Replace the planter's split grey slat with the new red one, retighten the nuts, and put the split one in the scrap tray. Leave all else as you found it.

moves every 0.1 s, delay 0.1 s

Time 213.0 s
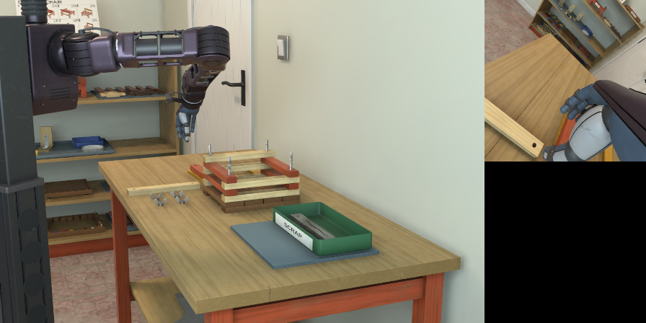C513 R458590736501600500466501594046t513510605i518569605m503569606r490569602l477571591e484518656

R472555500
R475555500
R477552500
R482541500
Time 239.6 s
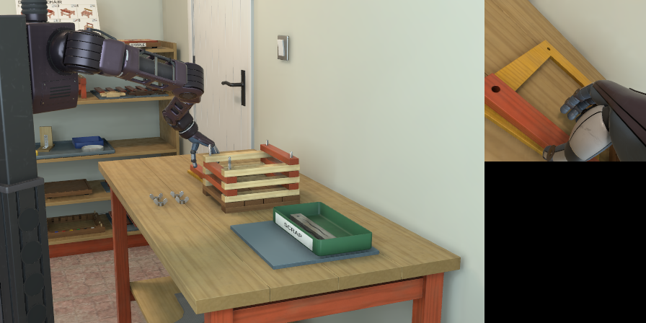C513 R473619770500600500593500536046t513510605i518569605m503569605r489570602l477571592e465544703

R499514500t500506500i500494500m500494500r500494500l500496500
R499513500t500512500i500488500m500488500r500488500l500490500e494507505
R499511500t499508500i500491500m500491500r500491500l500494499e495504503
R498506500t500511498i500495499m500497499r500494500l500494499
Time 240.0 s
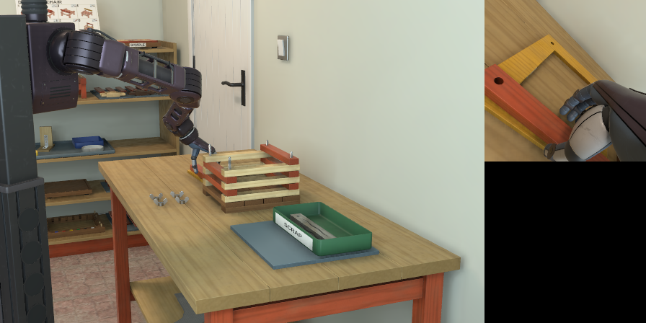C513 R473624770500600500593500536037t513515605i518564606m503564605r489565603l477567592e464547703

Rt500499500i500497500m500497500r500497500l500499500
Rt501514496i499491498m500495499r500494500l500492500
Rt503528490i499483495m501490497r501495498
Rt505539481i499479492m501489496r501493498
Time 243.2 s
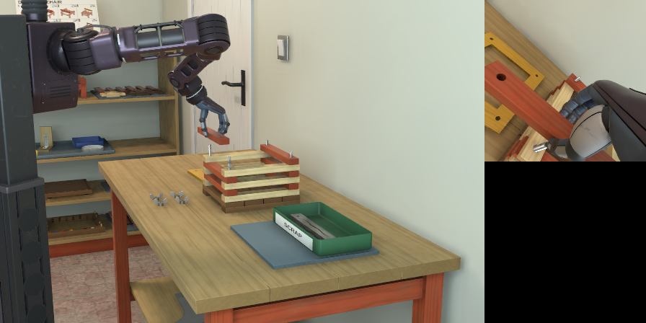C513 R483585727499600501594500535025t513520604i518558605m504558605r489558602l477554592e484511661

R510504452499500501500t501517495i500490497
R506509466t501513497i500492498m500495499e493516456
R503508483t500510498i500493499m500496499r500499500
Rt500509498i500494499m500497499
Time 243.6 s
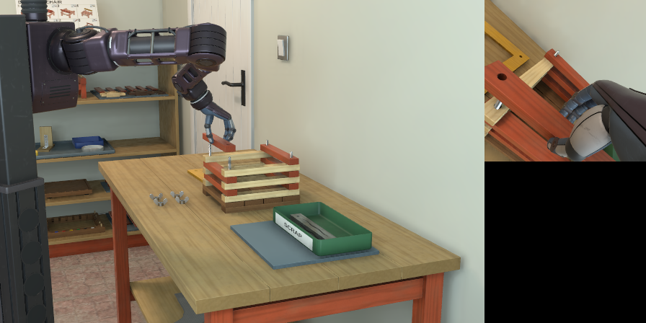C513 R487587707498600501594501535025t513520605i518558605m503558605r489558602l477554592e482517638

R500500500t500509498
Rt500507499i500495499
Rt500506499i500496499m500498499
hold
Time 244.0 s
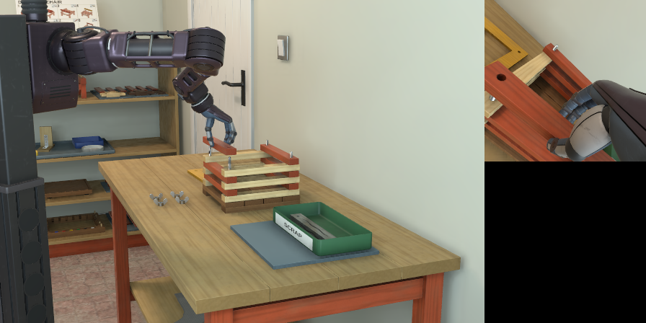C513 R487588706498600500594502535026t513519605i518558606m503558605r489558602l477554592e481518636

hold
R500499501t500508498
Rt500509498i499495499
Rt500510498
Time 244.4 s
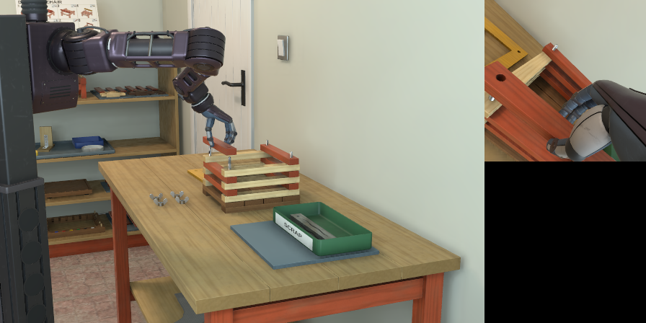C513 R487588706498600500594502535026t513519605i518558606m503558605r489558602l477554592e481518636

R499500501t500513497i499493498m500496499
Rt501515496i500492498r500498500
hold
R499500500501500500500
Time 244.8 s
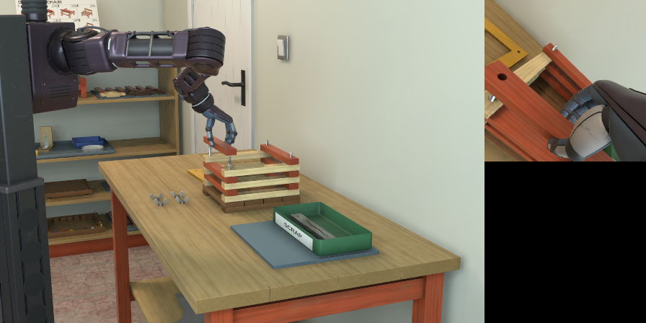C513 R487588706498600500594502535025t513520604i518558606m503558605r489558602l477554592e481518636

R499502500502500500500t500514497
R499504499503499501500
R499505500e499507494
R499505500t500513497e500508497
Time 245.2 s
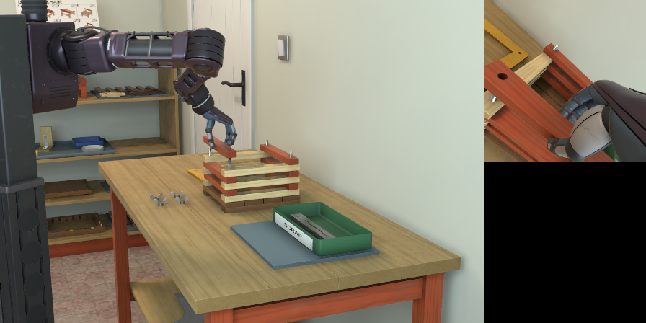C513 R487589706497600503593501536025t513520605i518558606m503558605r489558603l477554592e481519635

R499506501t500512497i500493498
Rt500511497
R499502500t500510498i500494499m500497499
hold
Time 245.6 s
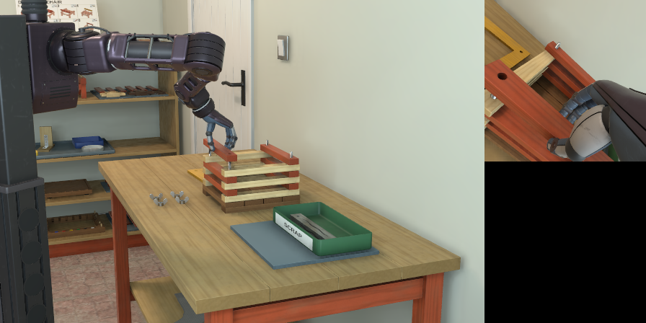C513 R487591706497600503593501536026t513519604i518558605m503558605r489558603l477554592e481521634

Rt500515496i499492498m500496499r501498499
hold
R499500501t500514497
R499504501t500513497i500493498r500499500
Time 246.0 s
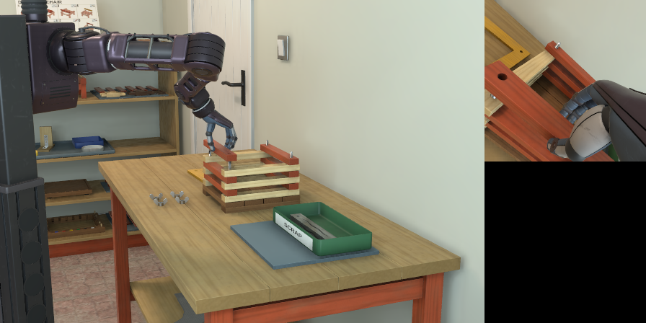C513 R487591706497600503593501536025t513520604i517558605m503558605r490557602l477554592e481521634

R499508501499500499500
R499513500
R499515500
R499513500
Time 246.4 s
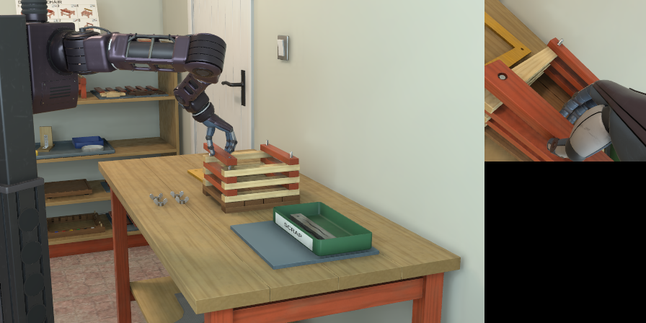C513 R487595706498600502593501536026t513520604i518558605m503558605r490558602l477554592e481521636

R498509500t500511498i500494499m500497499
Rt500504500i500498500m500499500r500499500
Rt500499500i500501500m500501500r500501500l500501500
Rt500497500i500503500m500503500r500504500l500504500
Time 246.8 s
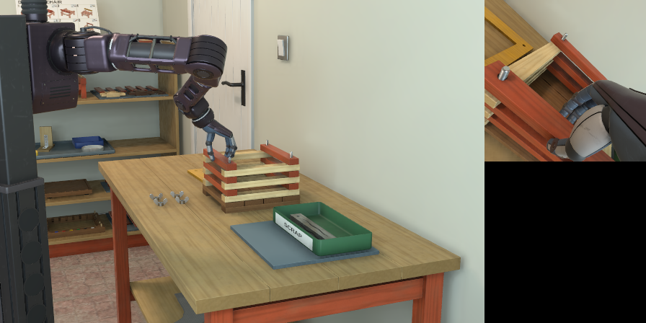C513 R487598706498600502593501536027t513519605i518558606m503558605r490558602l477554592e482523638

Rt500495500i500505500m500505500r500506500l500506500
R500500501t500490500i500511500m500511500r500511500l500512500
Rt500492500i500508500m500509500l500512500
Rt500495500
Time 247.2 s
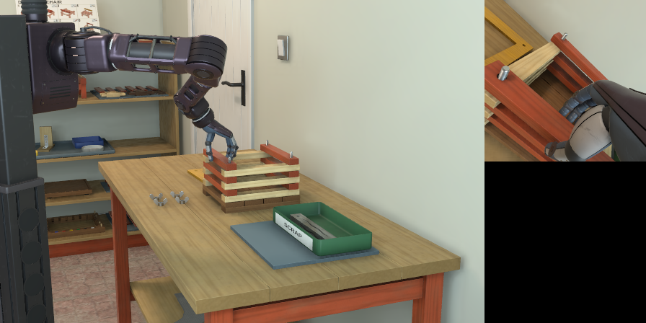C513 R487598706498600502593501536041t513512605i518566606m503566606r490566603l477562592e482523638

Rt500499500m501501500r500502500l500505500
Rl500503500
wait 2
R499496500
R499490500
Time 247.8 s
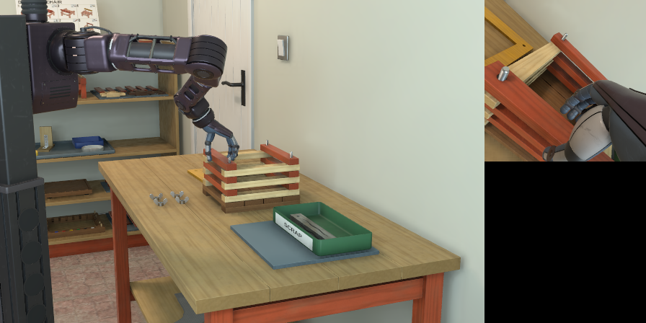C513 R487598706498600502593501536047t513509605i518569606m504569606r490570603l477570592e482523638

R499483500
R498478500
R498480500
R499485500
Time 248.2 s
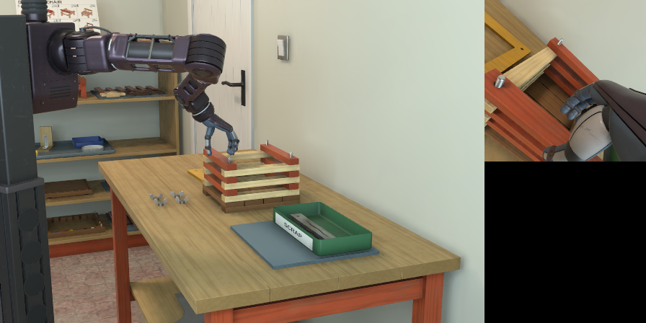C513 R487593706498600502593501536046t513509605i518569606m504569606r490570603l477570592e481521635

R499492501
hold
R499499501
hold
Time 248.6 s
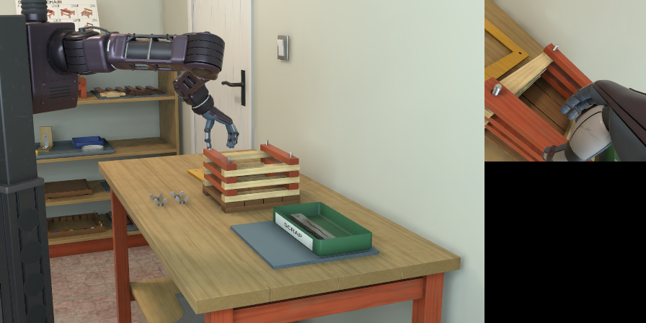C513 R487589706498600502593501536046t513509605i518569606m504569606r490570603l477570592e481521634

hold
Ri500501500
Rt500496500i500506501m500503500r500495499l500499500
Rt500488500i501511500m500510500r500480490l502486499
Rt500483499i502517499m501517500r502465470l504467487
Rt500484498i502515498m502518500r502470458l505464469
Rr502484466l503477461
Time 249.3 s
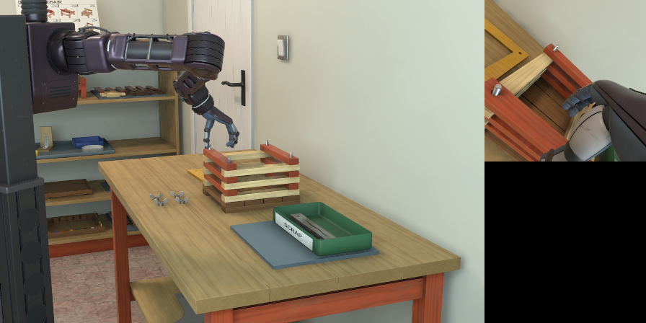C513 R487589706498600502593501536066t513500605i519579606m504577606r490549592l479556590e481521634

Rt500495499l502493473
Rl500500487
Rr500500498l500500496
Rr500500498l500501497
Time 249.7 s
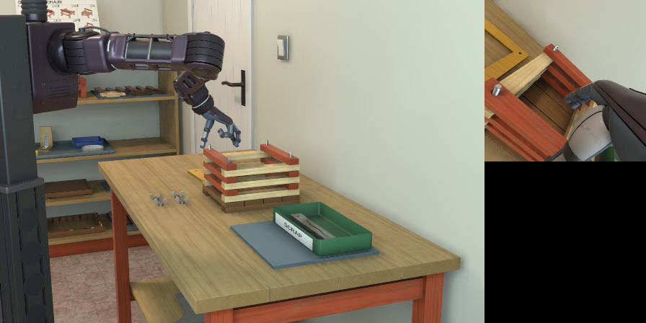C513 R487589706498600502593501536081t513489603i520589604m506589606r492533559l482532553e481521634

R499498500l500500498
R499491501r500500498
R498484506t500505501i500493501m500494499
R494486523t500511501i500486501m500488499
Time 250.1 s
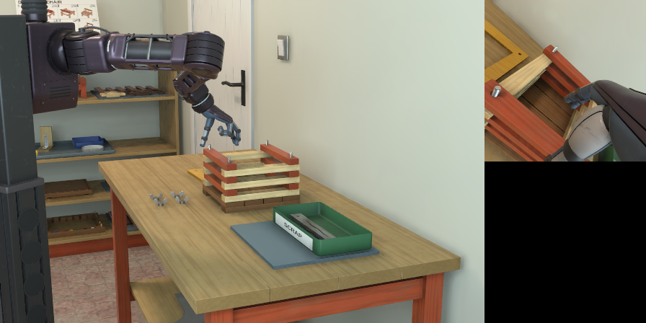C513 R487587706498600502593501536081t513490603i520589604m506589606r492533556l482533550e481520634

R489493542499499499500i500486501m500489500
R486500556t500508500i500496500m500498500
R484503561t500513500i500496500m500495500r500501499l500500499e505492571
R483504560500499500500t500505500i500498500m500495500r500501500l500501500e498490571
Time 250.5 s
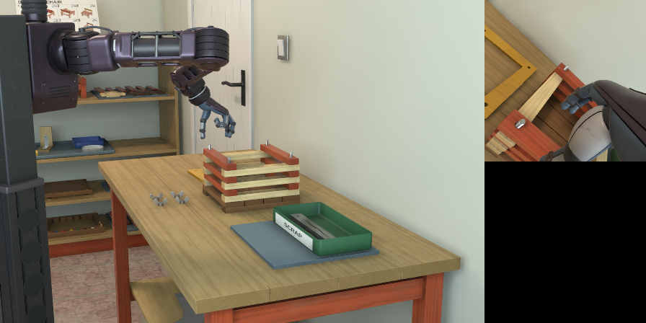C513 R484584722499600501593501537064t513501604i520576606m506580605r492533556l482532550e484518649

R484504558500499499500t500515500i500492500m500491500r500501499l500500499e492490569
R485511555500499499500t500498500i500499500m500497500r500500501l500500501e489499562
R487520550500499499500r500499500e487509553
R488534542r500499500e486522546
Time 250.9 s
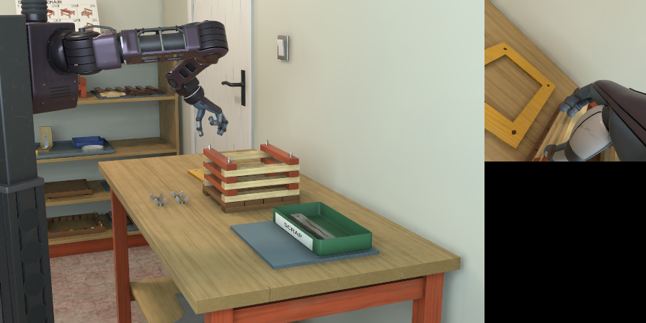C513 R478588744499600501593500538049t513510605i520571606m506572605r492534556l482533550e482515675

R490544537e483529542
R490550534e481535538
R490552533500499499500r500501500
R491550532
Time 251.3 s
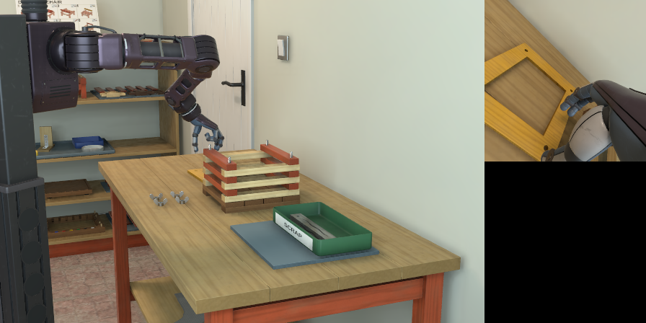C513 R475605759499600500592501538055t513505605i520573606m506573605r492533555l482533550e476525693

R492546529
R494536522
R495525514501499500500
R498512507
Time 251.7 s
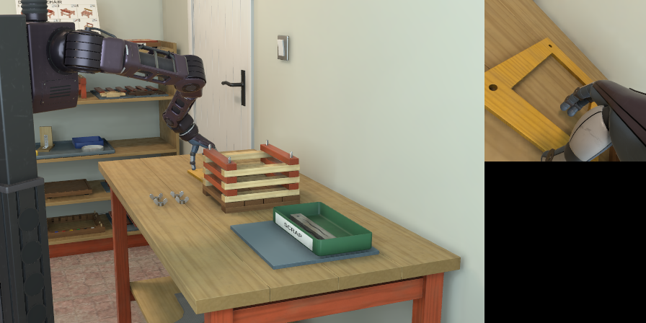C513 R472621769500600500592500539055t513505605i520573606m506573605r492534555l482533550e466539704

hold
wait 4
R499499499
R498499499
R498499499
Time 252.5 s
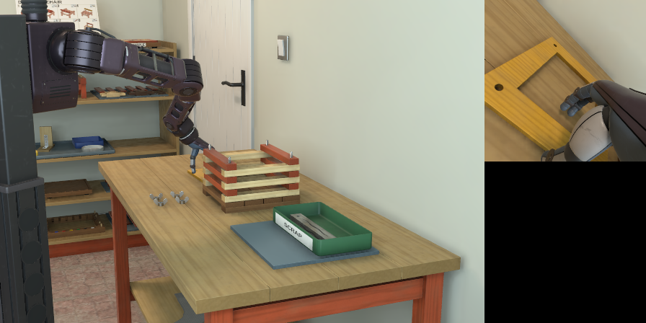C513 R472623770500600500592500539055t513505605i520573606m506573605r492534555l482533550e464541705

hold
hold
R499503500
R499507500
R499511499
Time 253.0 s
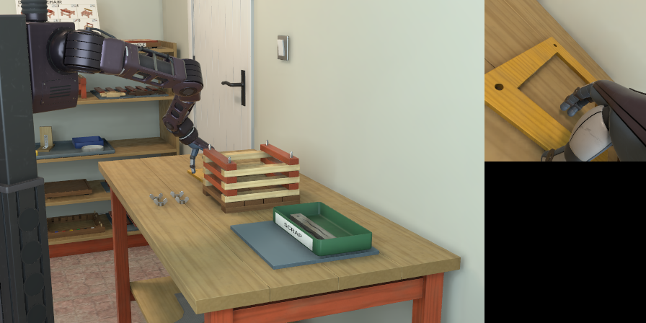C513 R472623770500600500592500539055t513505605i520573606m506573605r492534555l482533550e464542705

R499512499t500505500i500496500m500495500
R500511500
R500509500i500496500m500495500
R499506500500500499500t500504500i500496500m500495500
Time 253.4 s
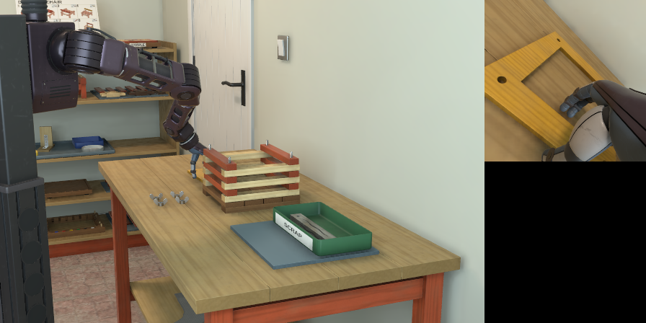C513 R472628770500600500592500539050t513508605i520570606m506570605r492534555l482533550e463545706

Rt500504500i500496500m500495500
Rt500504500i500495500m500495500
Rt500504500i500495500m500495500
Rt500505500i500495500m499500500
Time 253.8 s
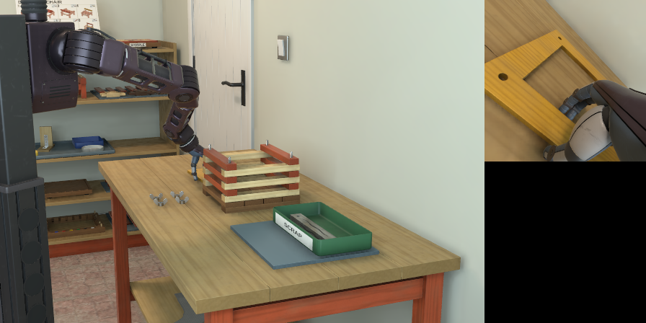C513 R473629770500600500592499539042t513511605i520566606m506565605r492534555l482533550e462546706

Ri500494500m500501500
Rt500505500i500494500
Rt500501500i500498500m500499500
Rt501517497i499491498m500491498r500500499l501500499
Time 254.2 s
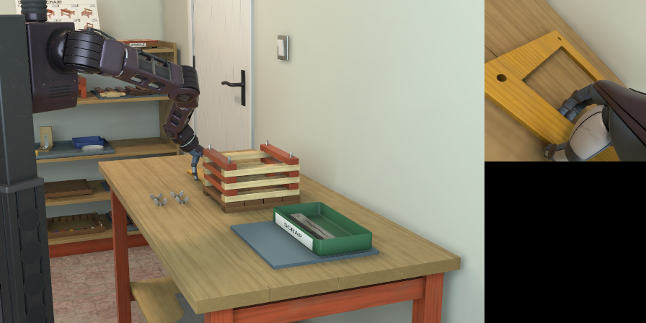C513 R473629770500600501592499539039t512512605i520562606m505565605r492534555l482533550e462546706

Rt503533490i498484495m499484495r500500497l501500498
Rt505543483i498478493m499480493
Rt505541483m499482493l501500498
Rt505542482i498477493m500480493r500500498l501500498
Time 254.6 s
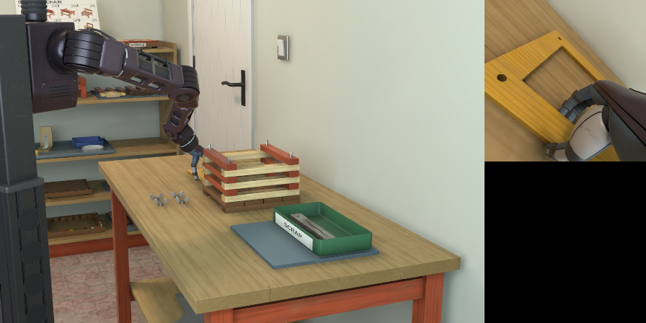C513 R472629770500600500592500539034t512515604i520561605m505561605r492534553l483533548e462546706

R500499500m500480492r500500498
R500495500i497477492r500500498l500500498
R499488500
R499478500r500500498l500500498
R499475499e509482499
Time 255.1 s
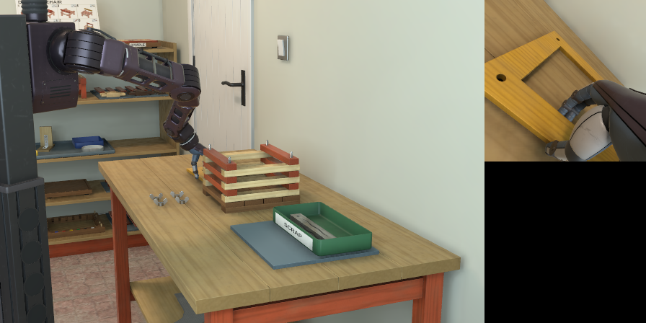C513 R473627770500600500592500539033t513515605i520561606m506561605r492534551l483533546e463545705

R499478500
R499485500r500501498l500501498
R499492500
hold
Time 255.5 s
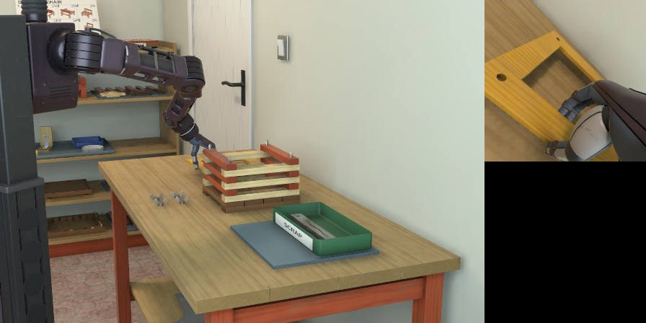C513 R473619770500600500592500539033t513515605i520561606m506561605r492534549l482533544e465539705

hold
Rr499501499l500501500
R499497500
R499492499
R499483498
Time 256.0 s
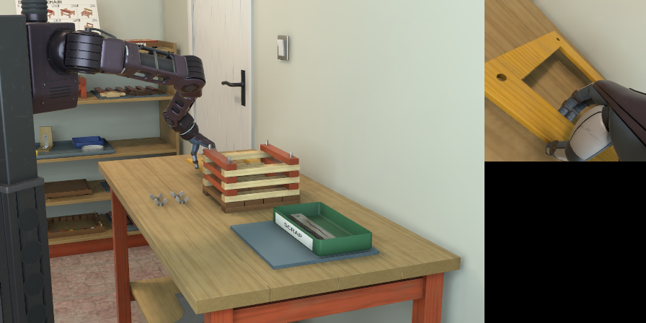C513 R473619770500600500592500539033t513515605i520561606m506561605r491535547l482535543e466539705

R500469496
R500456495500501499500e513471490
R501446493e514465489
R500443492e512458489
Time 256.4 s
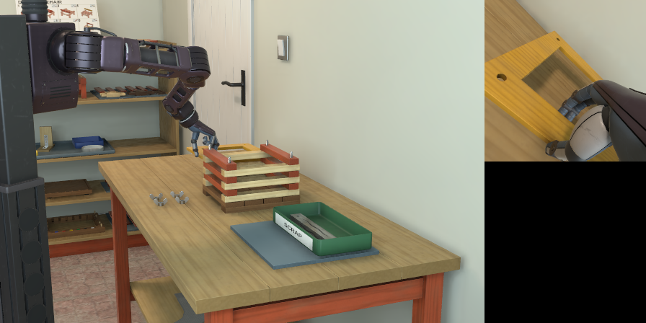C513 R473606769500600500592500539033t512515605i520561606m506561605r491535547l482535543e469532702

R501444488
R502450482e509455484
R506468467500501499500e511460476
R510486453500502498500e515473466
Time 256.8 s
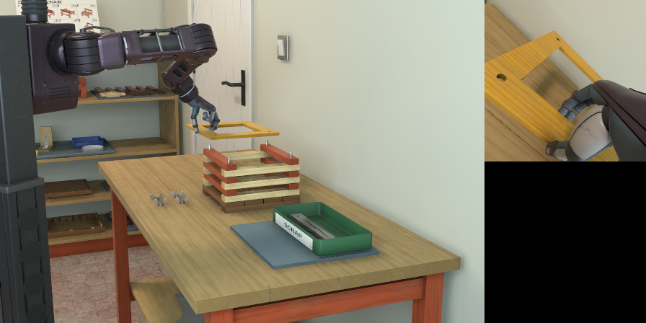C513 R474587763501600501592499539033t512515604i520561606m506561605r491535547l482535543e474517696

R512498443e519488455
R512500441500502499500
R512500441500502498500
R511499442500502498500
